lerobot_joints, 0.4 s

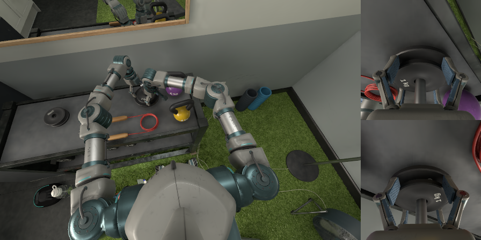R joints 89 4 -91 66 -98 78 -163, 581 65 868, 11 11 -99, -72 70 0, 80. L joints 87 12 -83 37 90 -91 -109, 656 142 869, -11 -11 -99, 71 -70 0, 80. Torso joints 313. Base. Head -12 66. Camera 90 -11 1593, 39 -8 -92, -20 -98 0
{"right_j1.pos": 88.6, "right_j2.pos": 4.2, "right_j3.pos": -90.7, "right_j4.pos": 66.5, "right_j5.pos": -97.5, "right_j6.pos": 77.9, "right_j7.pos": -163.0, "right_grip.pos": 83, "left_j1.pos": 87.2, "left_j2.pos": 11.8, "left_j3.pos": -82.8, "left_j4.pos": 37.2, "left_j5.pos": 89.8, "left_j6.pos": -90.8, "left_j7.pos": -109.4, "left_grip.pos": 83, "t1.pos": 312.9, "forward.pos": 0.0, "left.pos": 0.0, "turn_left.pos": 0.0, "pan.pos": -11.6, "tilt.pos": 66.0}

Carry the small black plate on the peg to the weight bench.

{"right_j1.pos": 89.9, "right_j2.pos": 4.0, "right_j3.pos": -90.0, "right_j4.pos": 66.6, "right_j5.pos": -97.3, "right_j6.pos": 78.2, "right_j7.pos": -162.3, "right_grip.pos": 81, "left_j1.pos": 88.1, "left_j2.pos": 12.7, "left_j3.pos": -82.0, "left_j4.pos": 40.1, "left_j5.pos": 90.6, "left_j6.pos": -92.7, "left_j7.pos": -108.1, "left_grip.pos": 81, "t1.pos": 313.0, "forward.pos": 0.0, "left.pos": 0.1, "turn_left.pos": 0.0, "pan.pos": -11.6, "tilt.pos": 66.0}
